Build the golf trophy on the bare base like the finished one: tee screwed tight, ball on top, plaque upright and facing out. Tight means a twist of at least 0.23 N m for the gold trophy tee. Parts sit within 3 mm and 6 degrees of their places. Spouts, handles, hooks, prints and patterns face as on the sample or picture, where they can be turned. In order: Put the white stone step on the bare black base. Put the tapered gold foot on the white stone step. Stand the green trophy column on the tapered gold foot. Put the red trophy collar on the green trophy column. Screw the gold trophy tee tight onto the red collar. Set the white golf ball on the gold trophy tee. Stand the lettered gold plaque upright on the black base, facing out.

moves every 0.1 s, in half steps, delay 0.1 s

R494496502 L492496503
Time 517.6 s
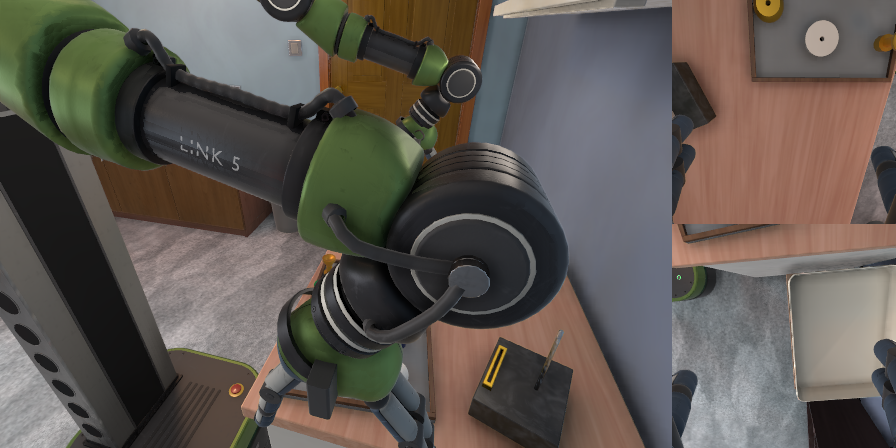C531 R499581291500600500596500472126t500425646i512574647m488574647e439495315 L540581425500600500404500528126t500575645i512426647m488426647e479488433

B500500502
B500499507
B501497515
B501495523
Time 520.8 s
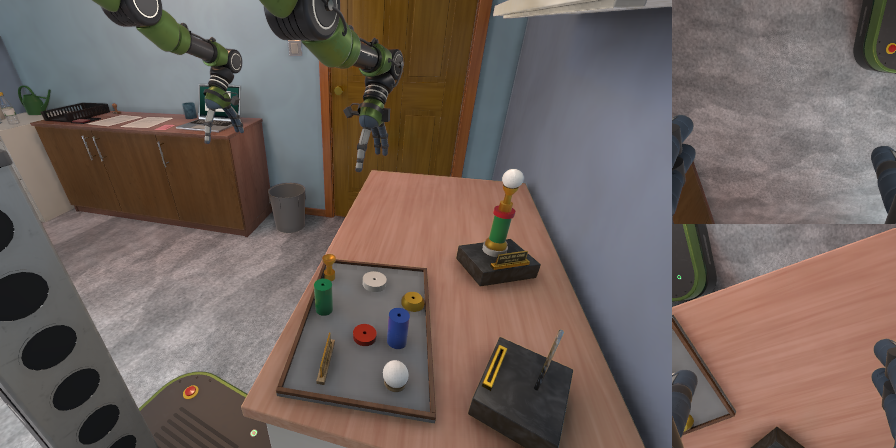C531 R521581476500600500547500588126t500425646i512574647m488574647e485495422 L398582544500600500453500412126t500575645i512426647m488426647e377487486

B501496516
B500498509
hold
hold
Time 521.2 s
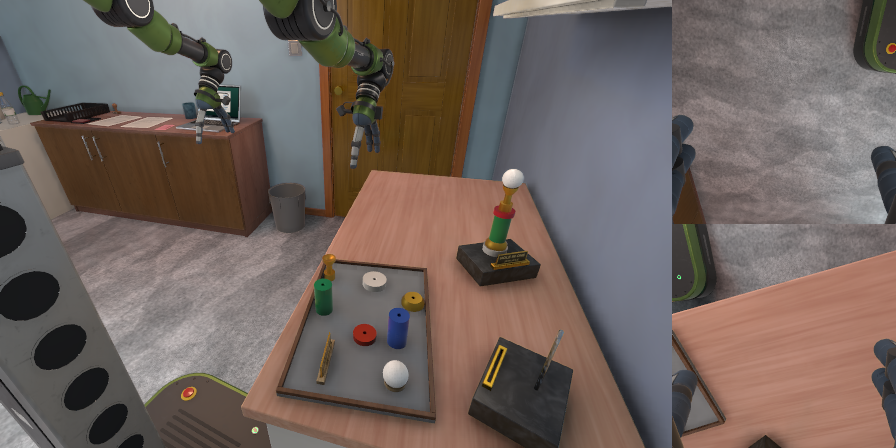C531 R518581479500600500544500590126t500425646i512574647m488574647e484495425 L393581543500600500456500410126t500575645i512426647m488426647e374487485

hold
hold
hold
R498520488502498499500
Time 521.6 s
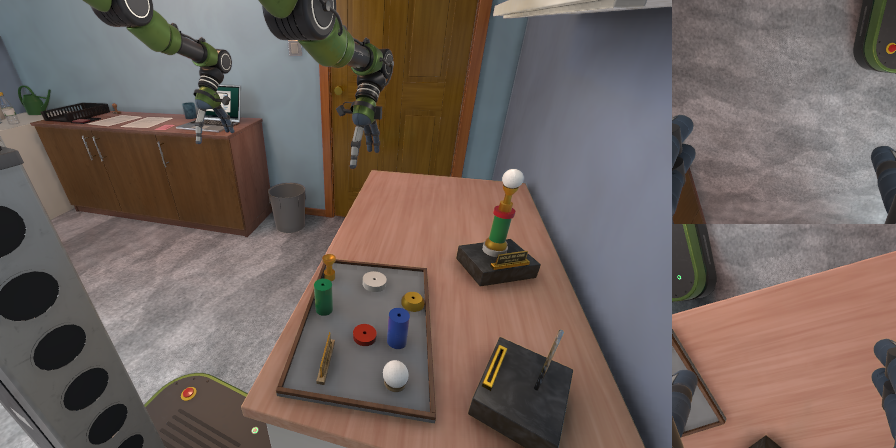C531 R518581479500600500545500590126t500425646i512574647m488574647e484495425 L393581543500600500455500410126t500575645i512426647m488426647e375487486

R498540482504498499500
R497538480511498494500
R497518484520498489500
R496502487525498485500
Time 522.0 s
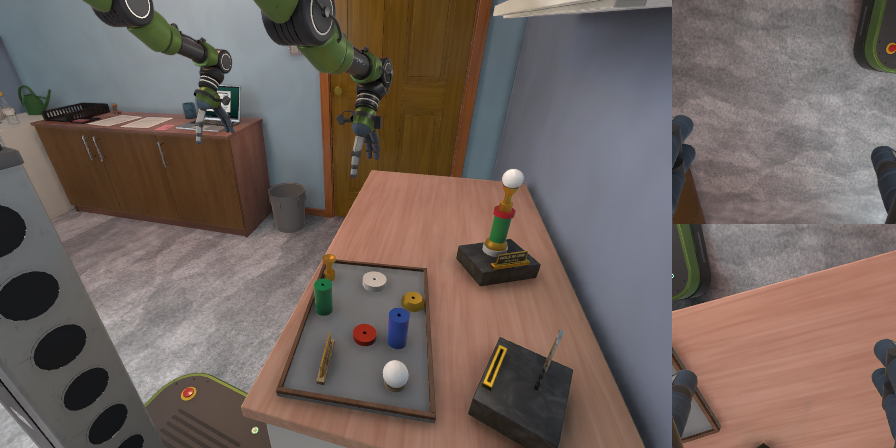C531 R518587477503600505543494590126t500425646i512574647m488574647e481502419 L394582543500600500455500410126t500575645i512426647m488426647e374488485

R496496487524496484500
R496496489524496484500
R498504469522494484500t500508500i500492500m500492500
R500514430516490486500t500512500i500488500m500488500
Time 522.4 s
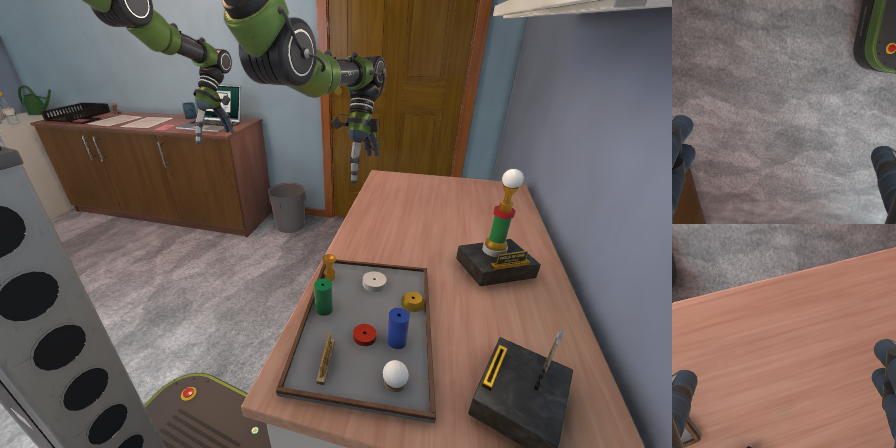C531 R518587475512597521539476589126t500427646i512572647m488572647e473515406 L393581543500600500455500410126t500575645i512426647m488426647e374488485

R501528396505488490500t500511500i500489500m500489500
R501538382496486495500t500510499i500490499m500490499
R502544379489486499500t500511500i500489500m500489500
R501548382484488503500t500511500i500489500m500489500
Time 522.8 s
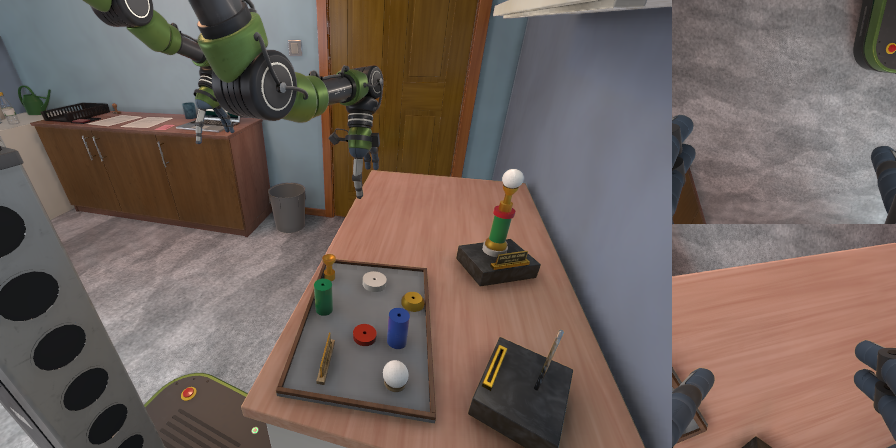C531 R518593456514596522531474592098t500442646i512557647m488557647e466524389 L393581543500600500455500410126t500575645i512426647m488426647e375487485

R501550384481490506500t500512500i500488500m500488500
R502550386480492509500t500511500i500489500m500489500
R503548383478494511500t500511500i500489500m500489500
R503548383479496513500t500508500i500494500m500494500
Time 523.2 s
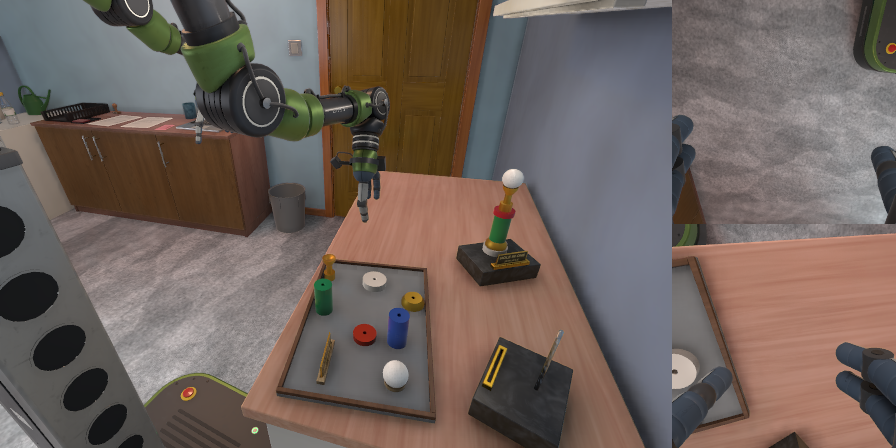C531 R519603435508599511527487596071t500456646i512543647m488543647e463526381 L393581543500600500455500410126t500575645i512426647m488426647e375487486

R503540381481496513500t500502500i500498500m500498500
R501528382485494511500t500507499i500494499m500494499
R501528388488492508500t500518496i500485498m500485498
R501542401493490504500t500505500i500496500m500496500
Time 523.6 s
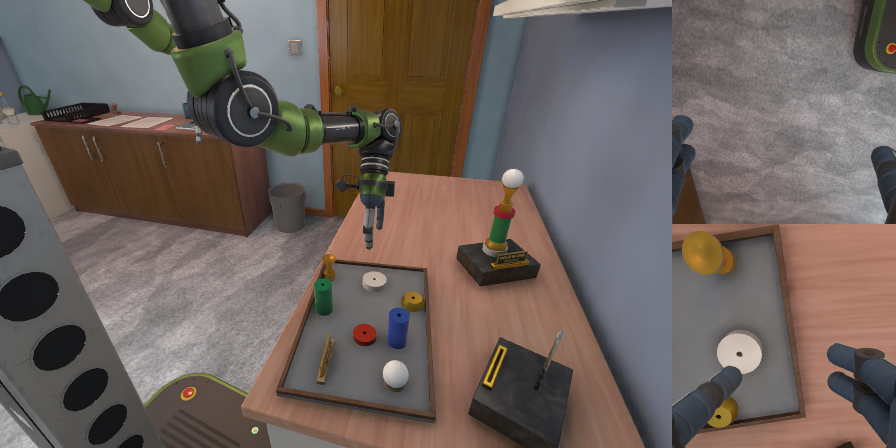C531 R519609413500600502524498597053t500465645i512535646m488535646e461528375 L393581543500600500455500410126t500575645i512426647m488426647e375487486

R500556424496492501500t500495501i500504501m500504501
R499564454499492498500
R499552479
Rt500497500
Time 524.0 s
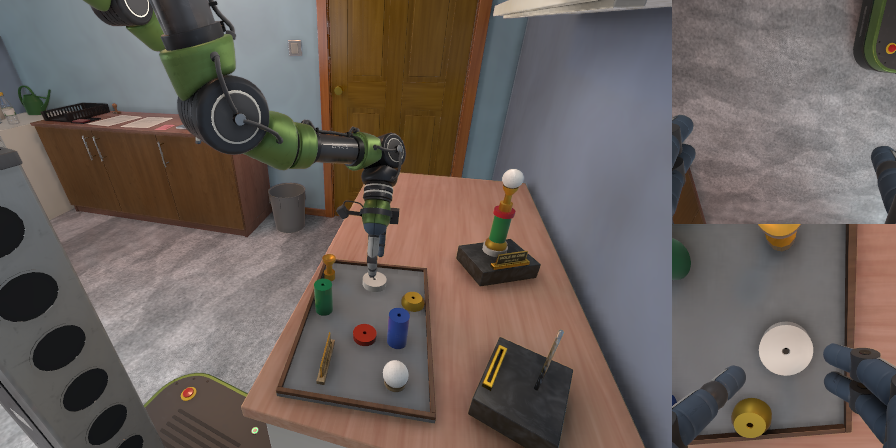C531 R519620403500600501519500598060t500461646i512538647m488538647e460528372 L393581543500600500455500410126t500575645i512426647m488426647e375487486

R499508498
hold
hold
hold
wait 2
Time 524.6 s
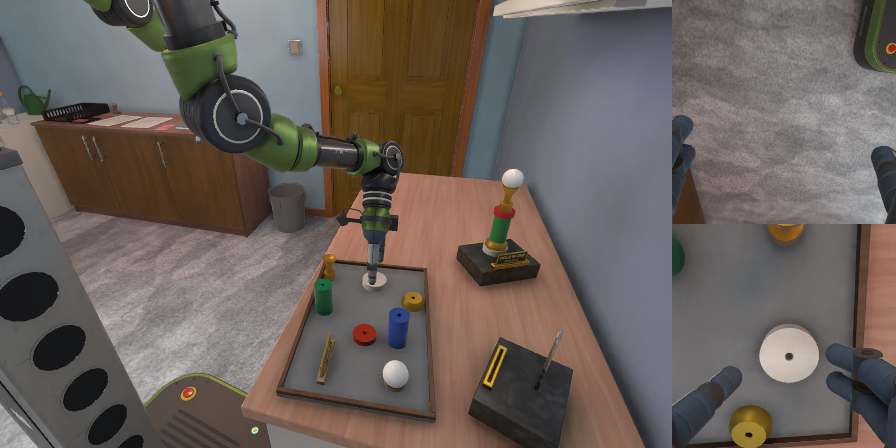C531 R519621403500600500519500598062t500460646i512539647m488539647e460528372 L393581543500600500455500410126t500575645i512426647m488426647e375487486

R499498498
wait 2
R501524502
R504546505498498501500
R504550505
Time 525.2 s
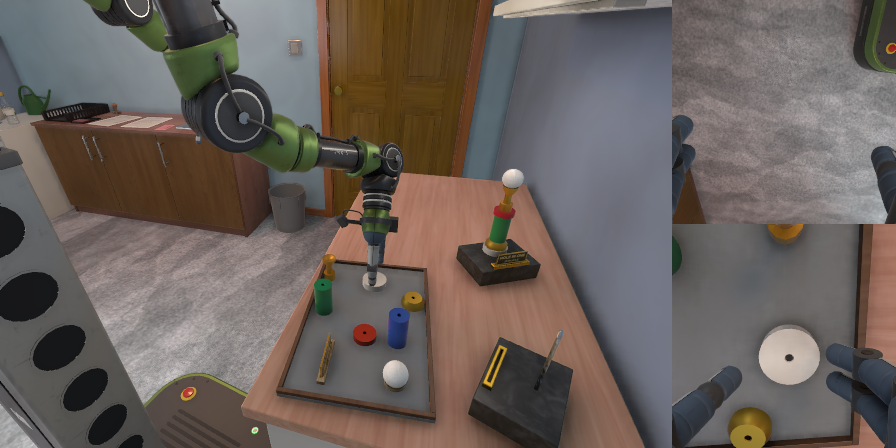C531 R519625404500600500519500598062t500460646i512539647m488539647e462528374 L393581543500600500455500410126t500575645i512426647m488426647e375487486

R501538502
R500520500
R499508498
hold
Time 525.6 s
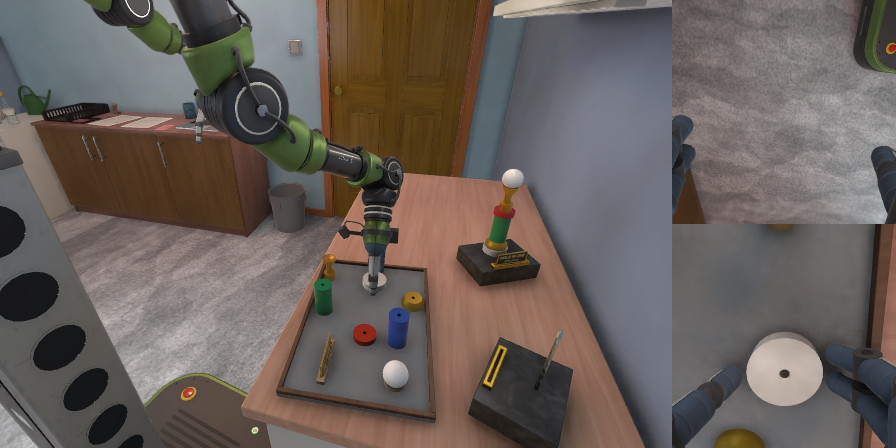C531 R520630404500600499518501598062t500460646i512539647m488539647e466527377 L394581543500600500455500410126t500575645i512426647m488426647e375487486

Rt500504500i500496500m500496500
R497498499t500505500i500495500m500495500
Rt500505500
Rt500505500i500495500m500495500
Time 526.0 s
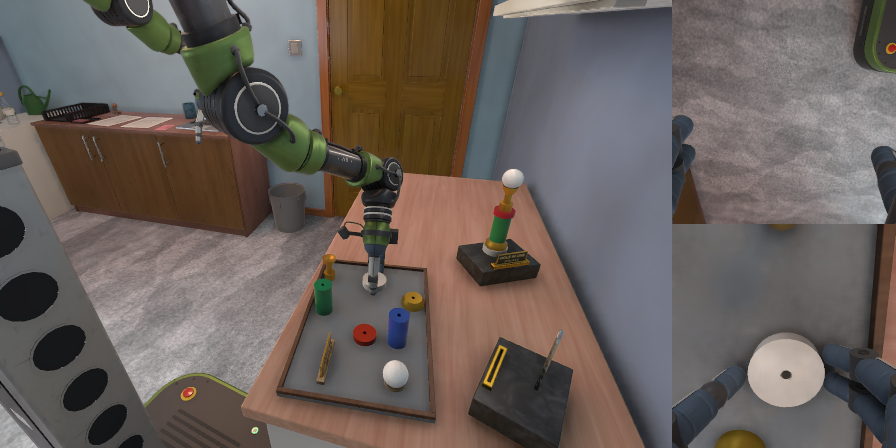C531 R520630404500600500518500598054t500464646i512535647m488535647e465527377 L393581543500600500455500410126t500575645i512426647m488426647e375487486

Rt500505500i500495500m500495500
Rt500505500i500494500m500494500
Rt500501499i500499499m500499499
Rt500505499i500496499m500497499
Rt500508498i500494498m500495498
Rt500510498i500493499m500493499
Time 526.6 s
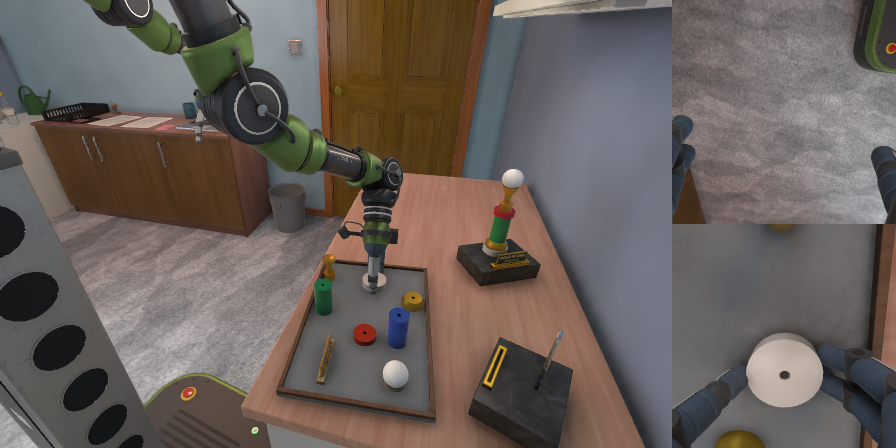C531 R519630404500600500518500598049t500467645i512533647m488532647e465527377 L393581543500600500455500410126t500575645i512426647m488426647e375487486

Ri500493499
hold
Ri500492499m500493499
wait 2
R503480495
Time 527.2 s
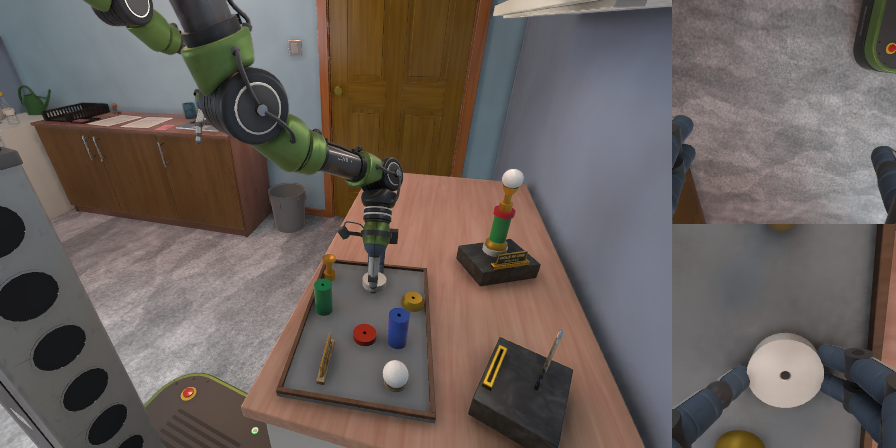C531 R520630404500600500518500598048t500467645i512533647m488532647e465527377 L393581543500600500455500410126t500575645i512426647m488426647e375487486

R508462487500498500500
R524448465500492500500
R542442442500488500500
R555440423502484499500
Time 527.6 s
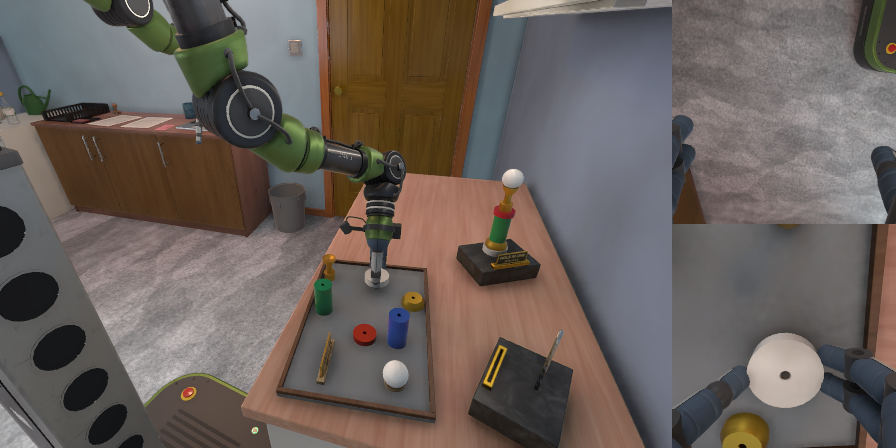C531 R522623400500600500515500599048t500467645i512533647m488532647e462528373 L393581543500600500455500410126t500575645i512426647m488426647e375487486

R562440414500484500500
R563442412500482500500
R566444413499482498500
R566444413499482498500
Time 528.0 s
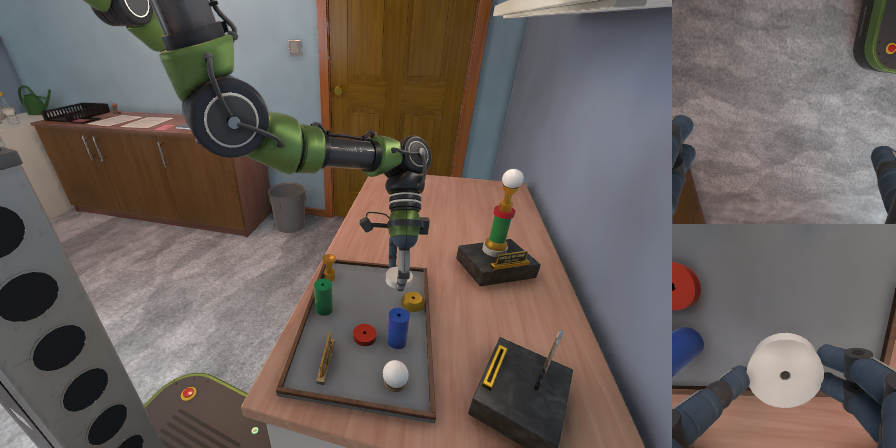C531 R534613385499600501505499600048t500467645i512533647m488532647e460528368 L393581543500600500455500410126t500575645i512426647m488426647e375487486

R563442412497484499500
R563442412497484499500
R563442412499482498500
R565444411499482498500
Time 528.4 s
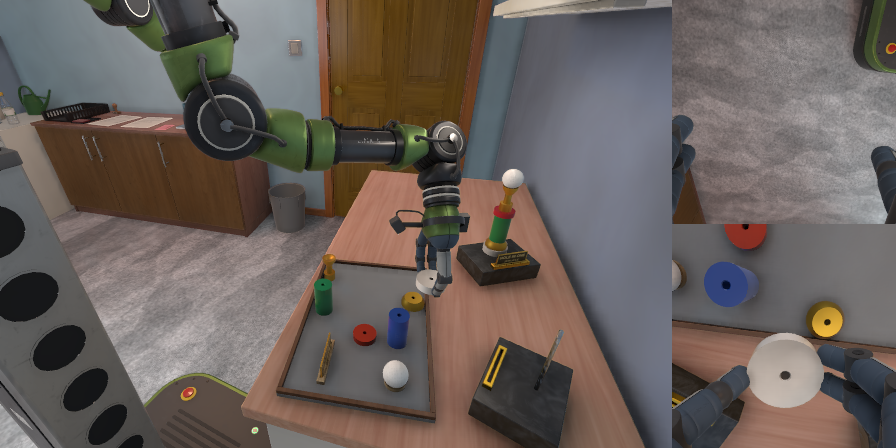C531 R545603370500600500494500600048t500467645i512533647m488532647e463528366 L393581543500600500455500410126t500575645i512426647m488426647e375487486

R566442413499482498500
R564442413500484500500
R564442413500484500500
R563444412499484498500
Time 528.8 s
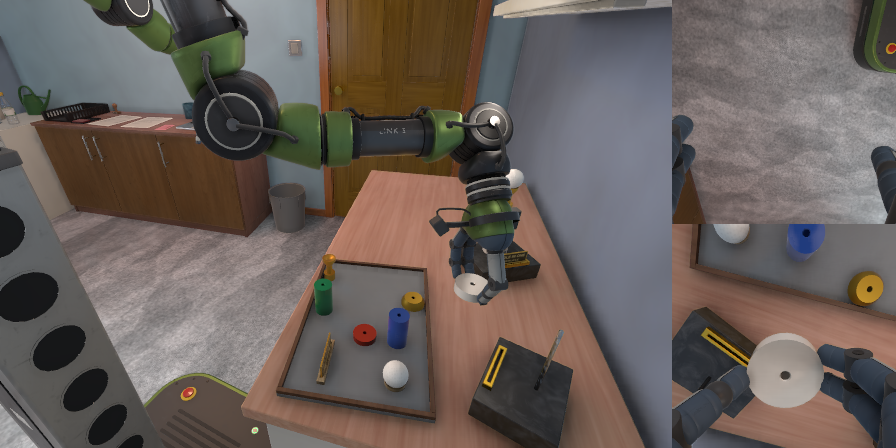C531 R557593354500600501483499599048t500467645i512533647m488532647e470527364 L393581543500600500455500410126t500575645i512426647m488426647e375487486

R563444412499482498500
R565452409499482498500
R563466412499484498500
R549494431497486499500
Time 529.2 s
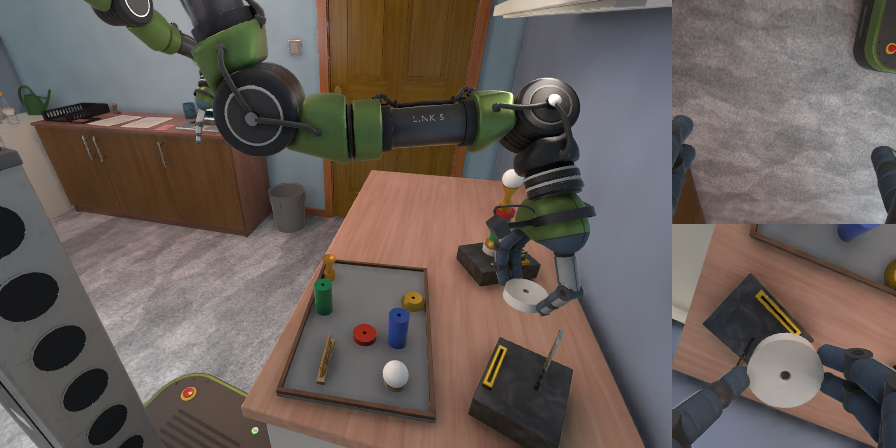C531 R569584338500600501472499596048t500467645i512532647m488532647e480524359 L394581543500600500455500410126t500575645i512426647m488426647e375487486

R532520456498490501500
R512524479500494500500
hold
hold
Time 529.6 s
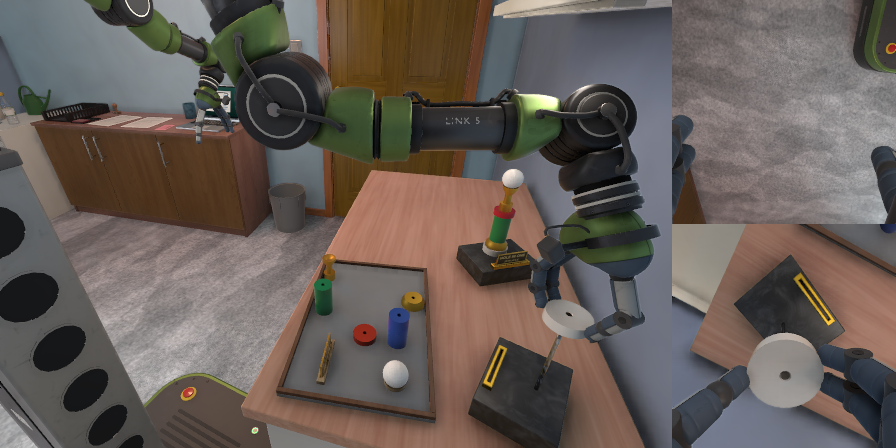C531 R575586330499600501467499594048t500467645i512532647m488532647e484522357 L394581543500600500455500410126t500575645i512426647m488426647e375487486

R496498499499500498500
hold
hold
R497506499
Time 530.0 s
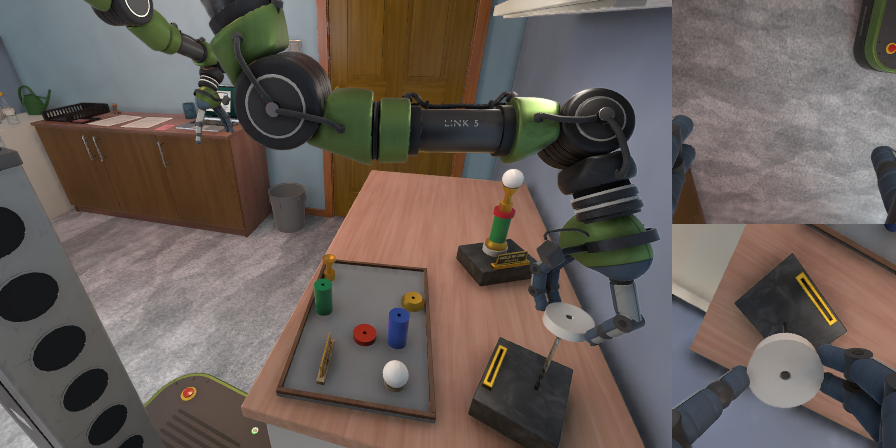C531 R575587330500600501467499594048t500467645i512532647m488532647e484522357 L393581543500600500455500410126t500575645i512426647m488426647e375487486

R496514499
R496520499
R496524499
R497542499
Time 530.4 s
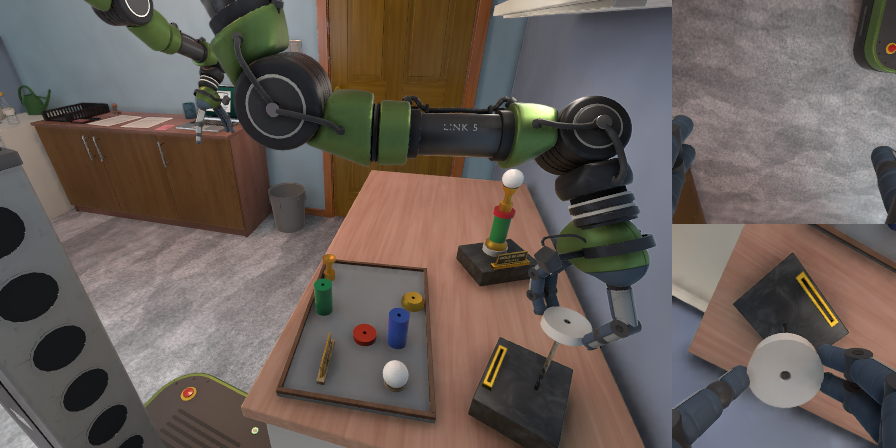C531 R575590330500600501467499594048t500467645i512533647m488532647e484522357 L394581543500600500455500410126t500575645i512426647m488426647e375487486

R497564497501500496500
R495582497505500484500
R494590496510500472500
R492594496513500464500
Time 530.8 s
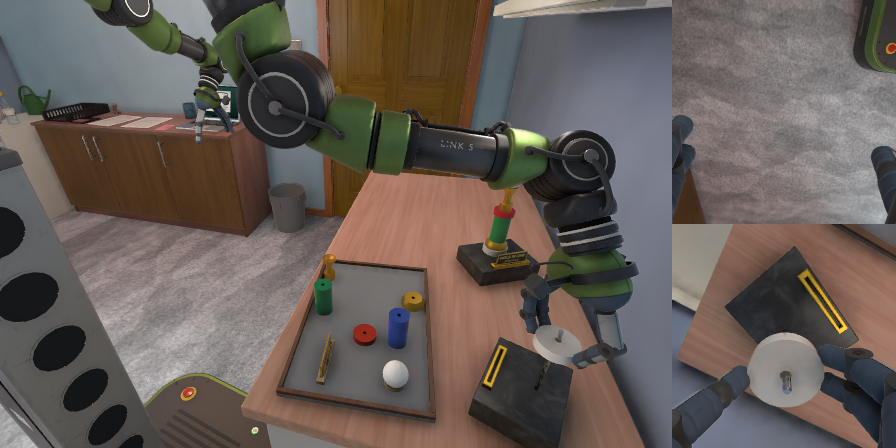C531 R575602330505600502467500594048t500468645i512533647m488532647e483522357 L394581543500600500455500410126t500575645i512426647m488426647e375487486

R494590496513500464500
R495576497508500474500
R497556499
R499532498
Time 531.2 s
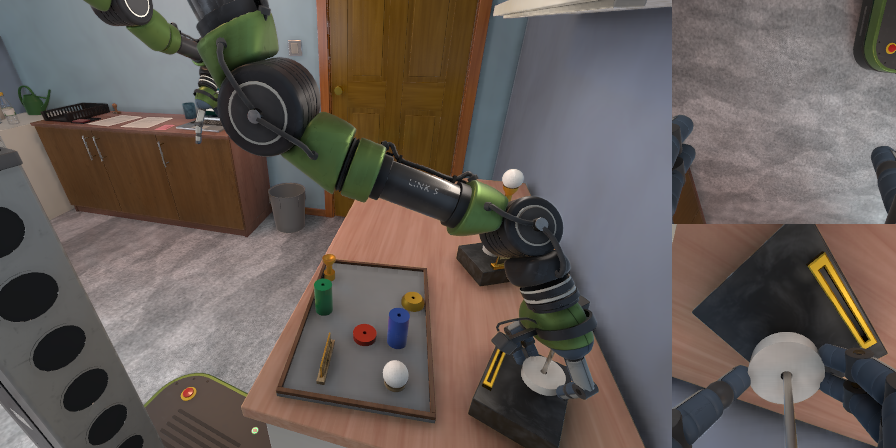C531 R574618330524597509467500594048t500468645i512533647m488532647e481523356 L393581543500600500455500410126t500575645i512426647m488426647e375487486

R499516498t500506499i500493499m500494499
R497506499t500502500i500498500m500498500
Rt500499500i500501500m500501500
Rt500498500i500502500m500502500
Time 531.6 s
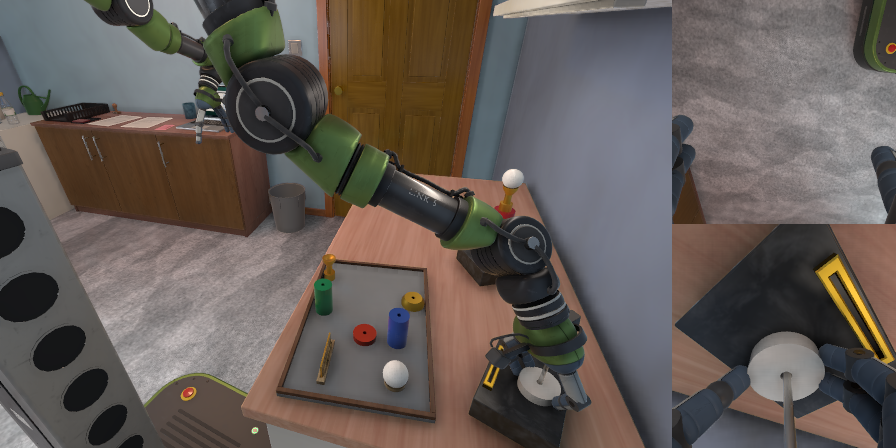C531 R574621330524597509467500594049t500467645i512533647m488533647e482522355 L394581543500600500455500410126t500575645i512426647m488426647e375487486

R497500499t500497500i500504500m500504500
Rt500496500i500505500m500505500
Rt500495500i500507500m500505500
hold
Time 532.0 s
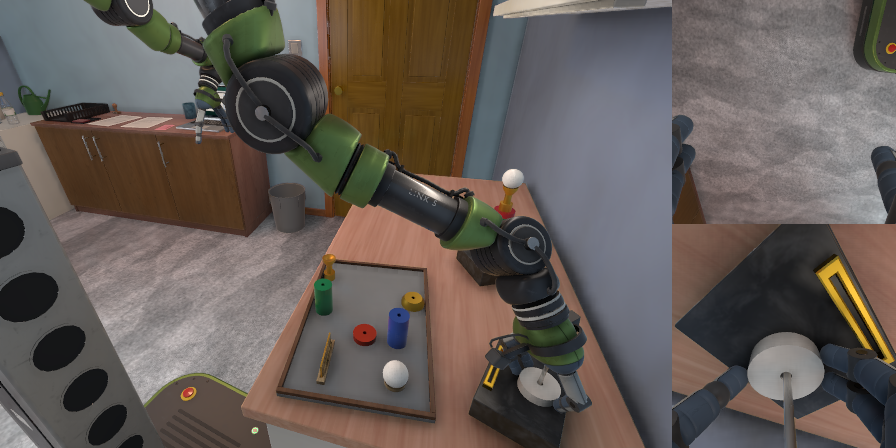C531 R574621330524597509467500594056t500463645i512536646m488537647e482522355 L394581543500600500455500410126t500575645i512426647m488426647e375487486

Ri500506500
Ri500505500
hold
hold
R491482505500502500500
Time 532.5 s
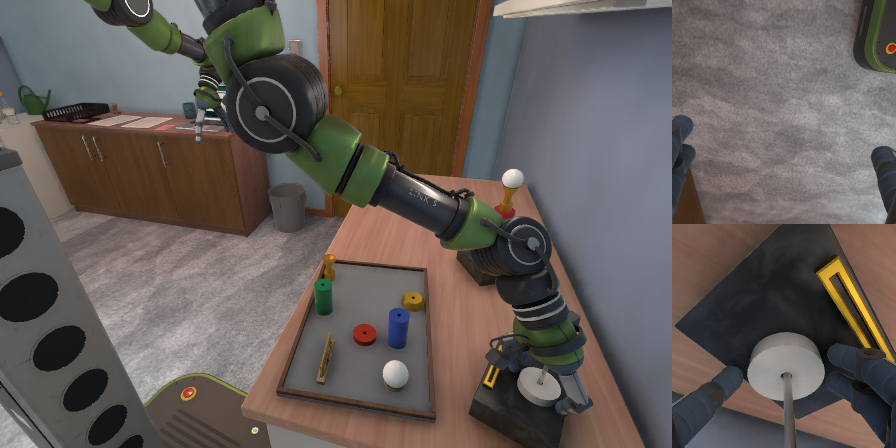C531 R574621330524597509467500594062t500461645i512541646m488539647e482522355 L394581543500600500455500410126t500575645i512426647m488426647e375487486

R479466513499504503500t500504501i500497501m500496500
R453466535497510505500t500504500i500495500m500495499
R426476556497514509500i500495500
R410486572497518511500i500495500
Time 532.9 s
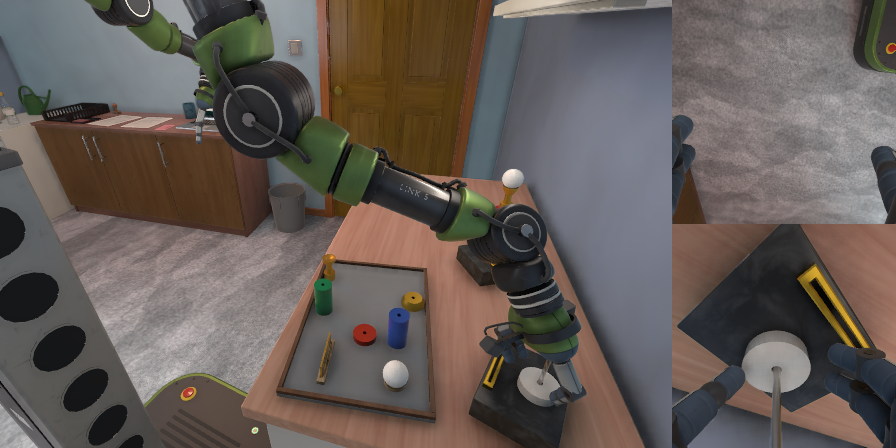C531 R569617334523597507470500595056t500464645i512539647m488536647e472526359 L394581543500600500455500410126t500575645i512426647m488426647e375487486

R408492577497520511500t500503500i500499500m500498500
R413496581497520511500t500506500i500496500m500496500
R421496587497520511500t500501500i500499500m500499500
R433496596500520513500t500498500i500498500m500501500
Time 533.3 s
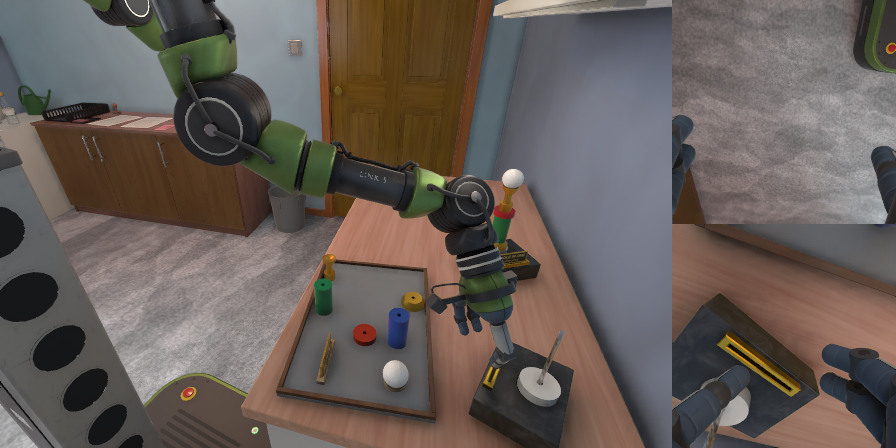C531 R553615348516599502482501598049t500468645i512535647m488533646e460529363 L393581543500600500455500410126t500575645i512426647m488426647e375487486

R444496603500520513500
R454498608500518513500
R464498613500518513500
R471504615501520515500
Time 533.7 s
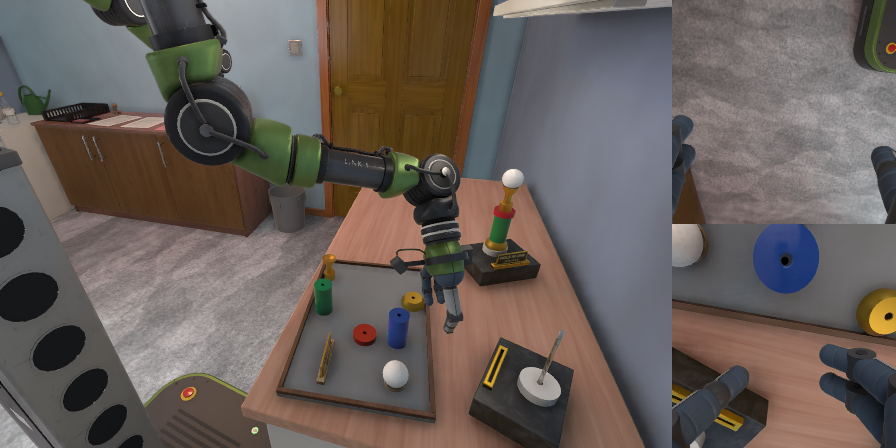C531 R543615367510600500494501600052t500465645i512534647m488534646e459529366 L393581543500600500455500410126t500575645i512426647m488426647e375487486

R475514609503520514500
R482526586502516512500
R489534556503512509500
R494526527
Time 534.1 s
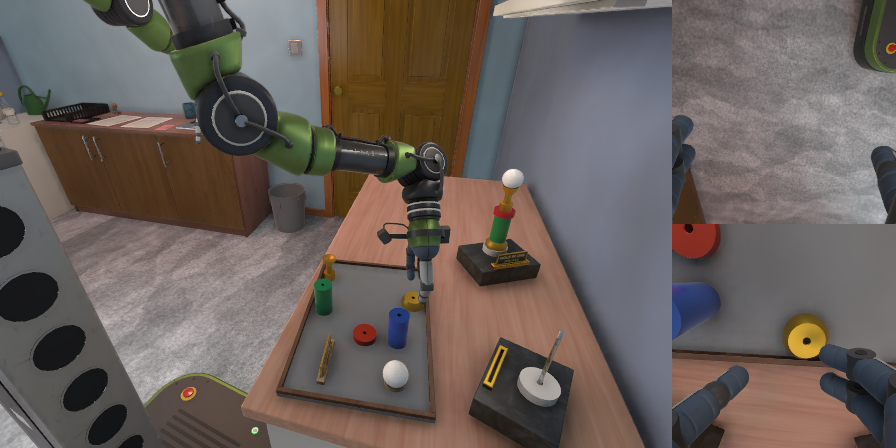C531 R539618385502600499505501600052t500465645i512534647m488534646e467527372 L393581543500600500455500410126t500575645i512426647m488426647e375487486

hold
hold
R499498498500500500500
hold
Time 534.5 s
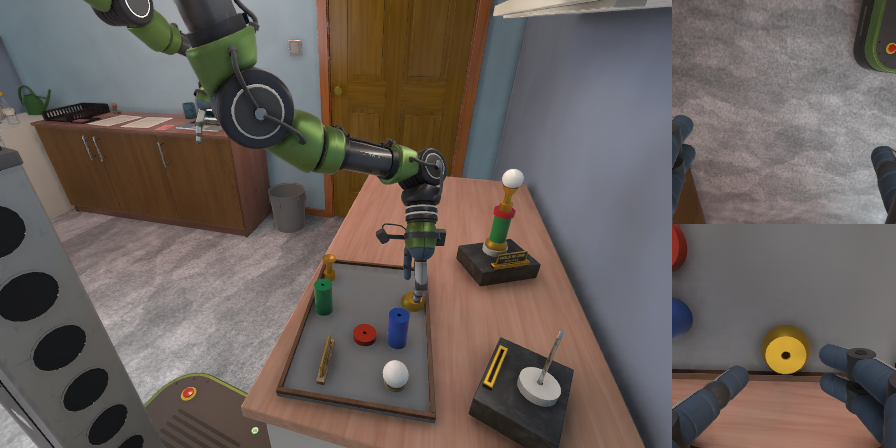C531 R539621387500600500507500600052t500465645i512534647m488534646e469526372 L393581543500600500455500410126t500575645i512426647m488426647e375487486

hold
R498516501
R499532503501502502500
R501546502
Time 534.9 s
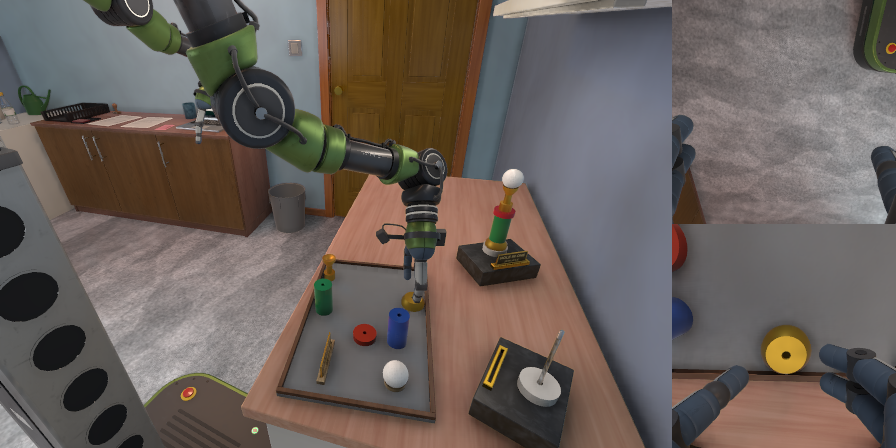C531 R539622387500600500508500600052t500465645i512534647m488534646e471526373 L393581543500600500455500410126t500575645i512426647m488426647e375487486

R502548499
R499540498
R497524499
R497510499
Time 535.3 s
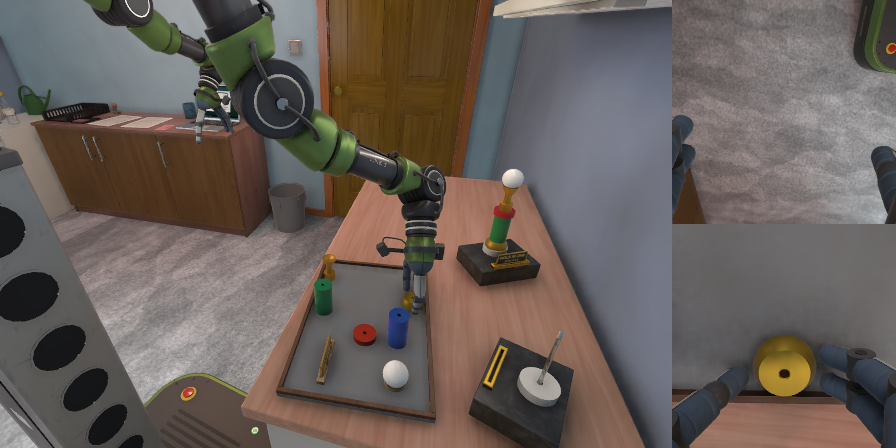C531 R539630387499600500508500600052t500465645i512534647m488534646e477523376 L394581543500600500455500410126t500575645i512426647m488426647e375487486

hold
hold
Rt500504500i500496500m500496500
Rt500505500i500495500
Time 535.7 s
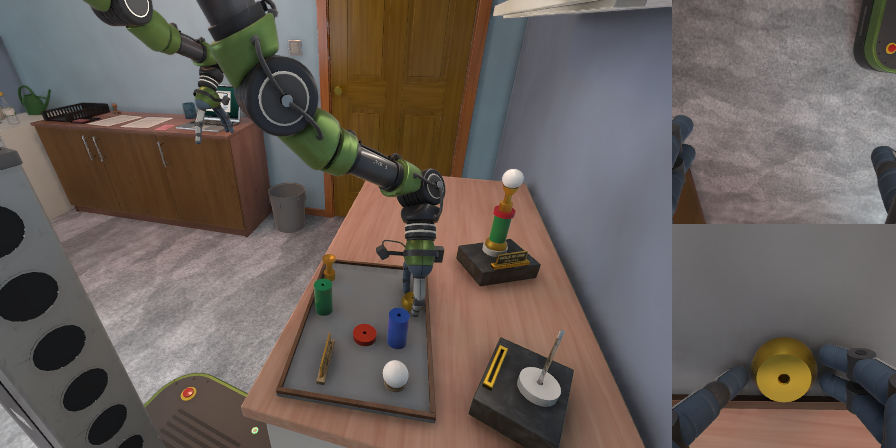C531 R539631387500600500508500600052t500465645i512534646m488533646e477523376 L393581543500600500455500410126t500575645i512426647m488426647e375487486

hold
Rt500505500m500496500
Rt500505500m500496500
Ri500495500m500496500
Rt500502500i500499500m500499500
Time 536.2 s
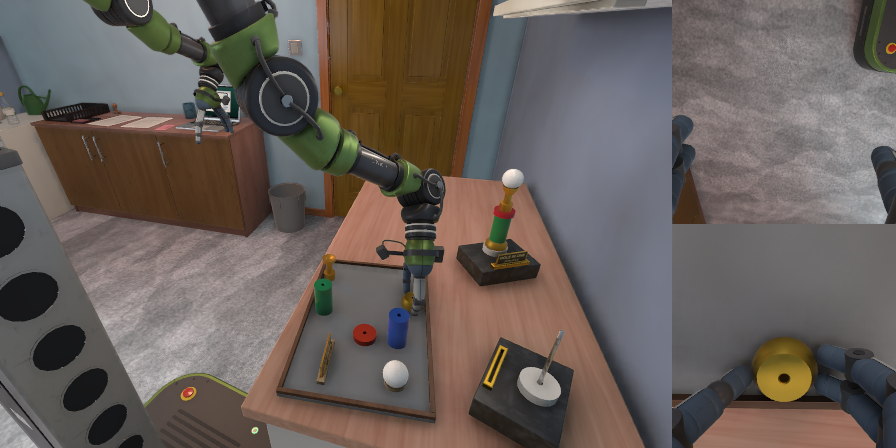C531 R539631387500600500508500600045t500468646i512531646m488530646e477523376 L393581543500600500455500410126t500575645i512426647m488426647e375487486

Rt500504499i500498500m500497500
Ri500499500
Rt500505499i500498500m500496500
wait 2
R497500499t500507499i500496500m500494499
R497498499t500508499
R497494499m500493499
R497492499i500495499m500492498
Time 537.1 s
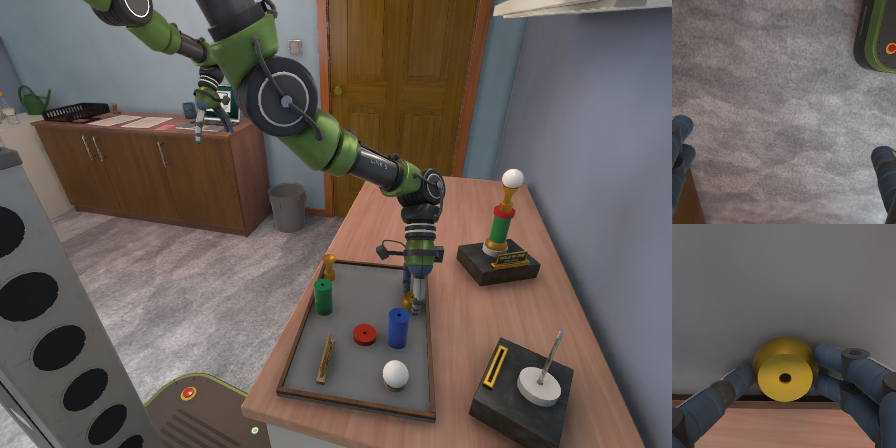C531 R539631388500600500508500600043t500470645i512530647m488529646e477524376 L393581543500600500455500410126t500575645i512426647m488426647e375487486

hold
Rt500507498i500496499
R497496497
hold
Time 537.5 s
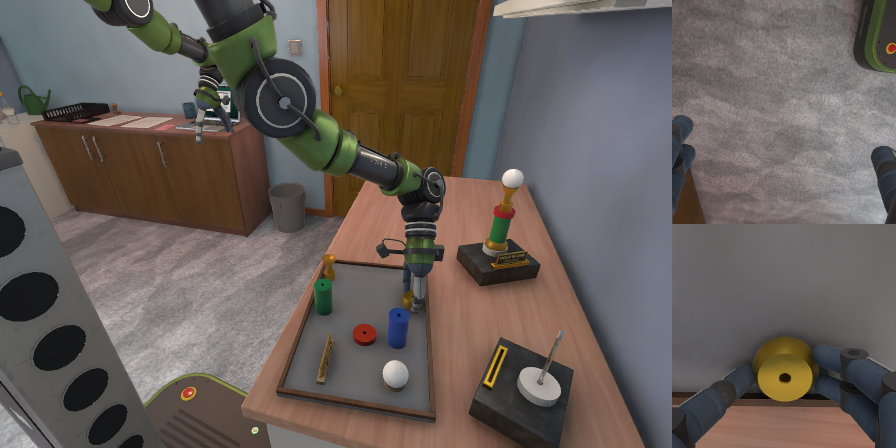C531 R539630388500600500508500600042t500470645i512529646m488529646e476524376 L393581543500600500455500410126t500575645i512426647m488426647e375487486

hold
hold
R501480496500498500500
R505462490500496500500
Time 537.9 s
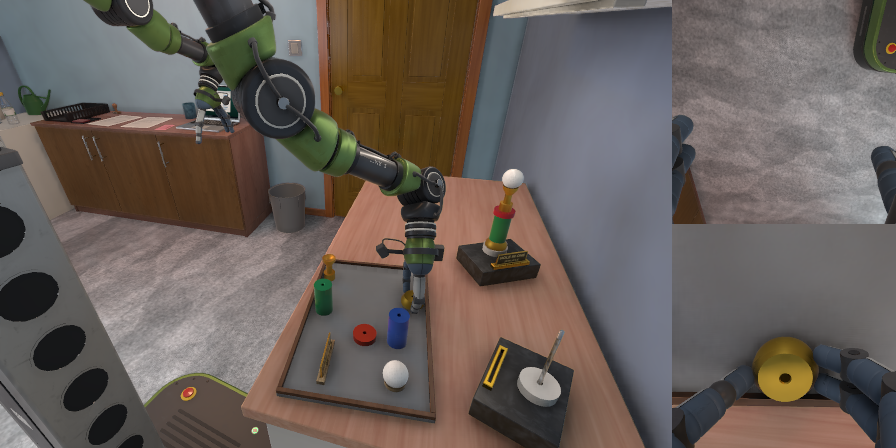C531 R539629387499600500508500600042t500470645i512529646m488529646e476524375 L394581543500600500455500410126t500575645i512426647m488426647e375487486

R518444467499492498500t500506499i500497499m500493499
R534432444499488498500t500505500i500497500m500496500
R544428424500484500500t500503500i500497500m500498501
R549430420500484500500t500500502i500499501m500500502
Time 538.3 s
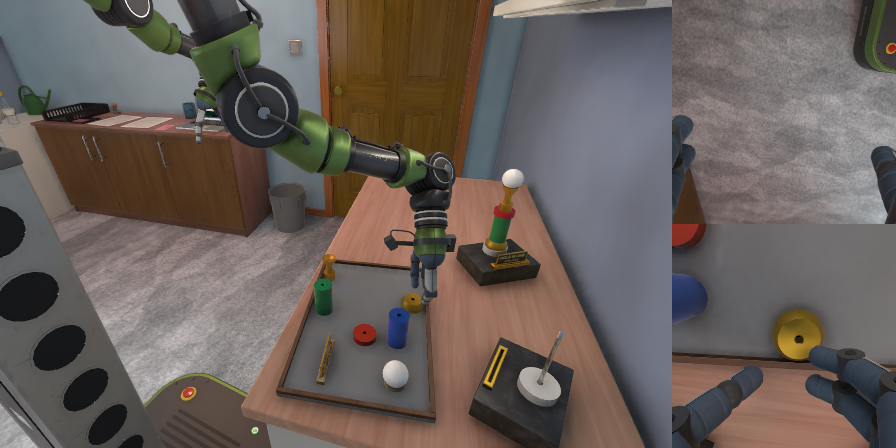C531 R544618379500600500501500600031t500477644i512526646m488523646e470526371 L393581543500600500455500410126t500575645i512426647m488426647e375487486

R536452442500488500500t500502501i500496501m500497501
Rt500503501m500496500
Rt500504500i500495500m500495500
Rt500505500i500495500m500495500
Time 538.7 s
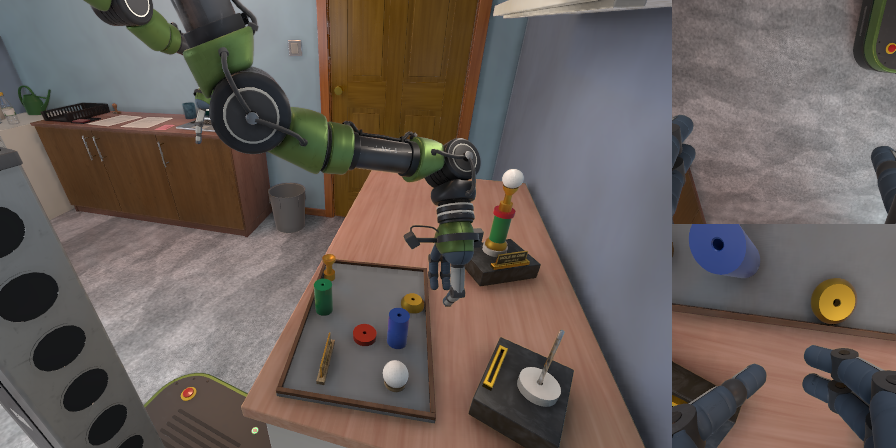C531 R549612372500600500496500600024t500479645i512522647m488519647e470527368 L394581543500600500455500410126t500575645i512426647m488426647e375487486

R497498499t500505500i500495500m500495500
Rt500499500i500501500m500501500
Rt500487500i500510500m500513500
Rt500482500i500515500m500518500
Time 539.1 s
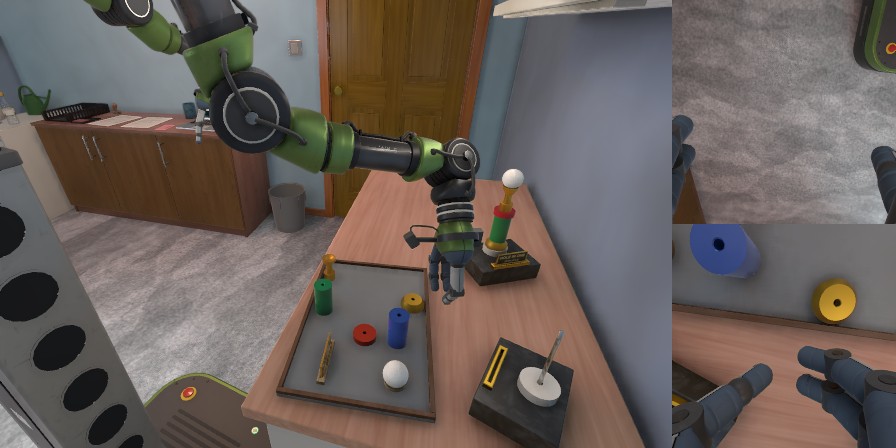C531 R549612372500600500496500600024t500479645i512521647m488519647e469527368 L393581543500600500455500410126t500575645i512426647m488426647e375487486

hold
hold
hold
hold
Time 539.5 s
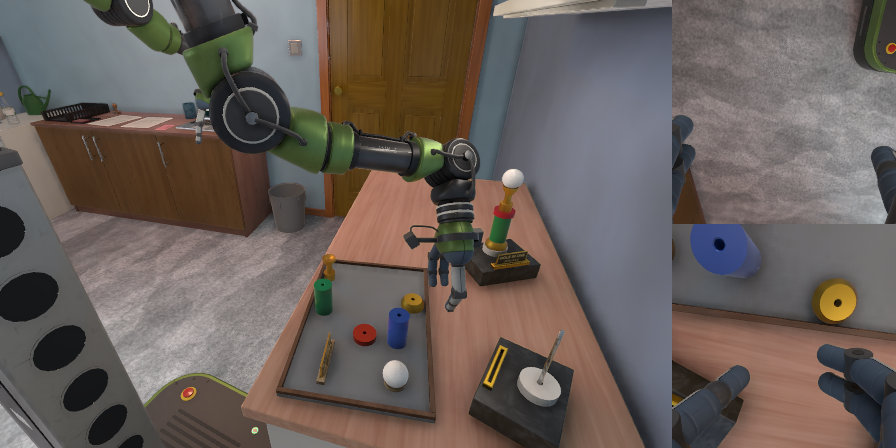C531 R549612372500600500496500600052t500465645i512533647m488534647e470527368 L393581543500600500455500410126t500575645i512426647m488426647e375487486

hold
R488510515
R475522532500498500500
R459536554498496501500
R452544564497496499500
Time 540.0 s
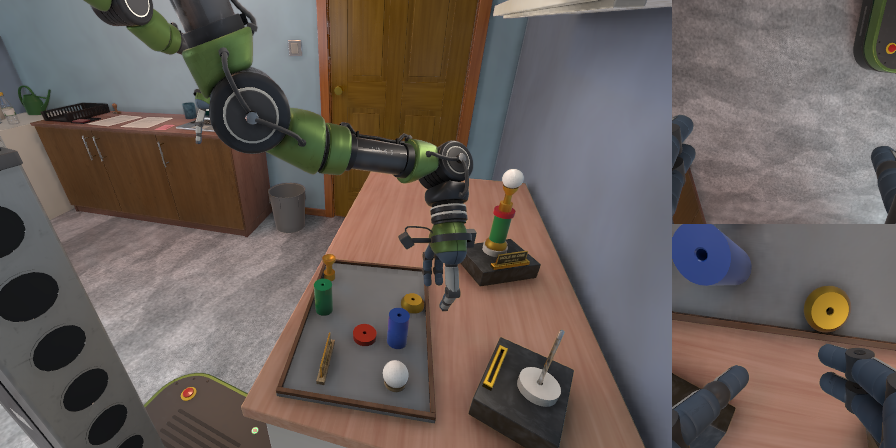C531 R545616377500600499495501600052t500465645i512534647m488534647e469527370 L394581543500600500455500410126t500575645i512426647m488426647e375487486

R454540559497496499500
R463532546
R479518526
hold
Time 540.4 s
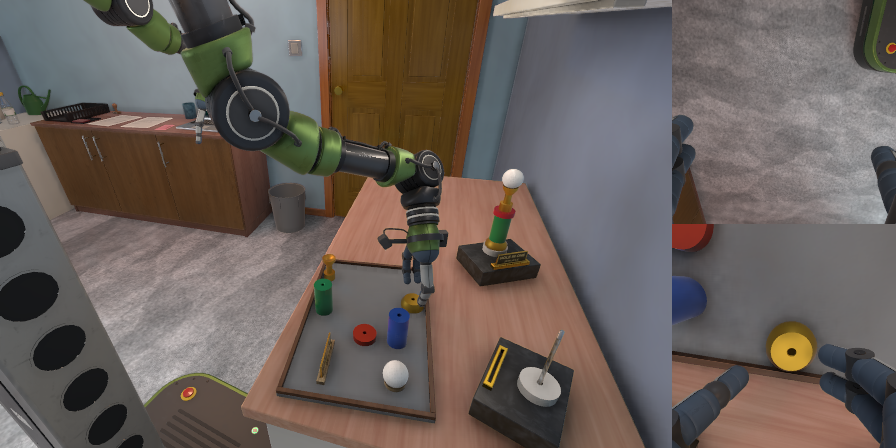C531 R539622386500600498493502600052t500465645i512534647m488534647e467527372 L393581543500600500455500410126t500575645i512426647m488426647e375487486

hold
R497498499
hold
hold
R498524501
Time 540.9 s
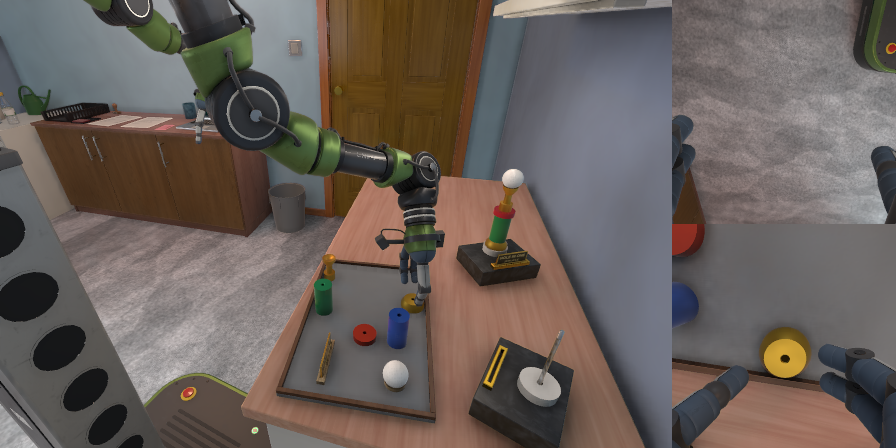C531 R538622386500600498493502600052t500465645i512534647m488534647e467527372 L393581543500600500455500410126t500575645i512426647m488426647e375487486

R497546499
R499550498
R499538498
R499520498
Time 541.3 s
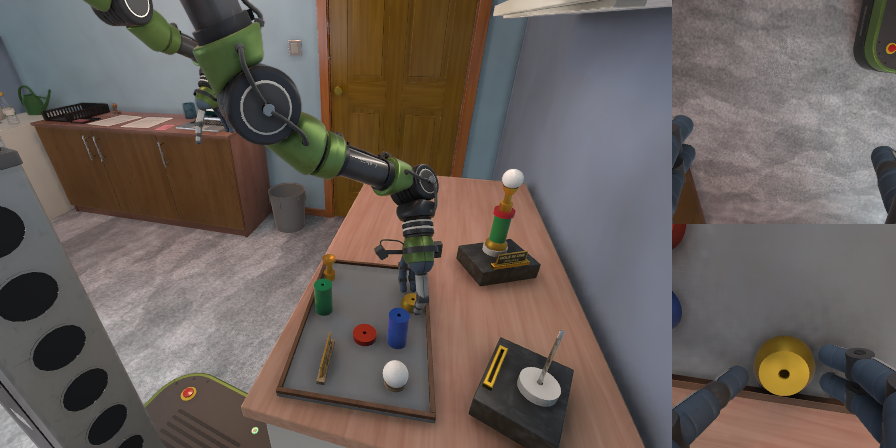C531 R538630386500600498493502600052t500465645i512534647m488534647e473525375 L393581543500600500455500410126t500575645i512426647m488426647e375487486

hold
Rt500504500i500496500m500496500
Rt500505500i500495500m500495500
R499504498498500501500t500505500
